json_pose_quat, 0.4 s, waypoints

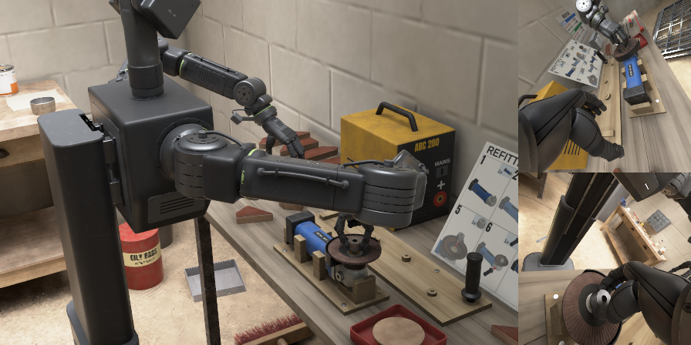R 418 -161 129, -1 2 -100, -64 77 2, 22, tips 12 21 104, 20 54 105, 5 57 105, -8 36 47, -18 35 43. L 437 192 180, 0 0 -100, -50 87 0, 62, tips 13 -2 104, 17 -76 105, 3 -77 105, -10 -77 102, -23 -76 91. Base. Camera -284 -1181 856, 39 82 -41, 89 -45 -5
{"right": {"position": [0.418, -0.161, 0.129], "rotation": [0.001, -0.342, 0.940, 0.012], "gripper": 0.022, "thumb": [0.012, 0.021, 0.104], "index": [0.020, 0.054, 0.105], "middle": [0.005, 0.057, 0.105], "ring": [-0.008, 0.036, 0.047], "little": [-0.018, 0.035, 0.043]}, "left": {"position": [0.437, 0.192, 0.180], "rotation": [0.000, 0.259, -0.966, 0.001], "gripper": 0.062, "thumb": [0.013, -0.002, 0.104], "index": [0.017, -0.076, 0.105], "middle": [0.003, -0.077, 0.105], "ring": [-0.010, -0.077, 0.102], "little": [-0.023, -0.076, 0.091]}, "base": [0.000, 0.000, 0.000]}

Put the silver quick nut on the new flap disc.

{"right": {"position": [0.418, -0.161, 0.125], "gripper": 0.007, "thumb": [0.013, 0.035, 0.101], "index": [0.019, 0.050, 0.103], "middle": [0.005, 0.049, 0.102], "ring": [-0.008, 0.035, 0.047]}, "left": {"little": [-0.023, -0.078, 0.090]}}
